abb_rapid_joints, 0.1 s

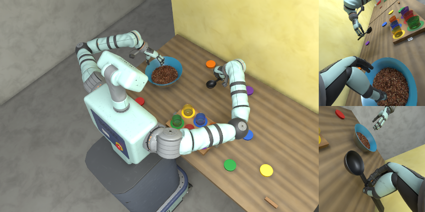R joints 69 45 -43 83 113 -83 -21, 574 -103 156, 18 -1 -98, 8 100 0, 12, tips 13 26 104, 17 51 105, 3 50 105. L joints 36 80 -22 125 111 -73 14, 421 240 165, 0 0 -100, -57 82 0, 65, tips 13 -1 105, 18 -78 105, 3 -78 106. Torso joints 240. Base. Camera -177 -607 1292, 30 46 -83, 70 -70 -13
T_ROB_R: MoveAbsJ [68.8,44.6,-43.1,83.5,113.1,-83.4,-20.8], vmax, fine, tool0;
T_ROB_R: g_MoveTo 12.0;
T_ROB_R: Set_thumb [13.3,25.9,104.4];
T_ROB_R: Set_index [17.2,51.0,105.0];
T_ROB_R: Set_middle [3.1,49.9,105.4];
T_ROB_L: MoveAbsJ [36.0,79.7,-21.6,124.6,111.5,-73.0,13.7], vmax, fine, tool0;
T_ROB_L: g_MoveTo 65.2;
T_ROB_L: Set_thumb [13.1,-0.5,104.6];
T_ROB_L: Set_index [17.9,-78.1,105.4];
T_ROB_L: Set_middle [3.2,-78.5,105.6];
Set_torso [240.5];
Set_base [0.0,0.0,0.0];

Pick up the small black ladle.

T_ROB_R: MoveAbsJ [67.8,43.7,-43.7,81.8,112.6,-82.6,-22.5], vmax, fine, tool0;
T_ROB_R: g_MoveTo 0.0;
T_ROB_R: Set_thumb [13.8,33.6,102.6];
T_ROB_R: Set_index [17.9,47.5,103.6];
T_ROB_R: Set_middle [3.4,46.9,104.8];
T_ROB_L: MoveAbsJ [39.1,82.2,-28.4,123.7,110.9,-67.6,11.1], vmax, fine, tool0;
T_ROB_L: g_MoveTo 65.3;
T_ROB_L: Set_thumb [13.2,-0.9,104.6];
T_ROB_L: Set_index [17.8,-78.4,105.4];
T_ROB_L: Set_middle [3.3,-78.8,105.5];
Set_torso [261.2];
Set_base [0.0,0.1,0.0];
